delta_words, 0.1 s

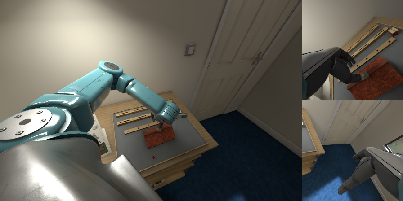R 407 310 59, 0 100 0, 68 0 73, 96, tips 15 -12 123, 21 106 124, 4 106 125. L 37 493 364, 0 100 0, 40 0 -91, 41, tips 15 -19 125, 21 -75 125, 4 -74 125. Base. Head 43 41. Camera 618, 0 66 75, 100 0 0

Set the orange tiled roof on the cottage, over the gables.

R right 0 L right 9 down 17 near 8 cw 2 close 1t500500500i500500500m500500500 B500500500 E499500
